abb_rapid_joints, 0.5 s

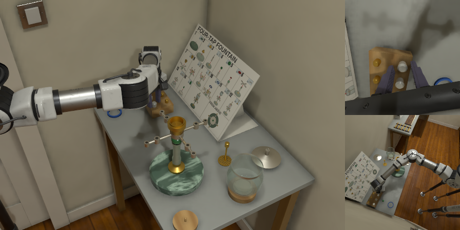R joints 23 90 -108 81 -88 72 134, 796 165 66, 0 -1 -100, -97 -26 0, 36. Torso joints 669. Base. Camera 251 -874 1063, 38 63 -67, 85 -52 0
MoveAbsJ [22.6,89.9,-107.9,81.4,-87.6,72.5,133.7], vmax, fine, tool0;
g_MoveTo 36.2;
Set_torso [668.8];
Set_base [0.0,0.0,0.0];

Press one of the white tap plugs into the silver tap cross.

MoveAbsJ [22.4,89.3,-108.4,81.0,-88.1,71.9,133.6], vmax, fine, tool0;
g_MoveTo 0.2;
